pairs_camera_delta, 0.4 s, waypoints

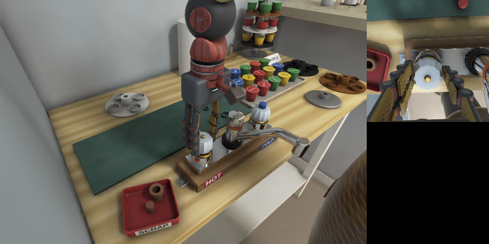R 47 42 510, 1 78 62, 81 -37 45, 49. Camera 471, -2 -78 -62

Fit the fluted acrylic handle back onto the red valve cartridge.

position x=+2 y=+17 z=+13 rotation rx=+0.0 ry=+0.0 rz=-0.1 grip=-14
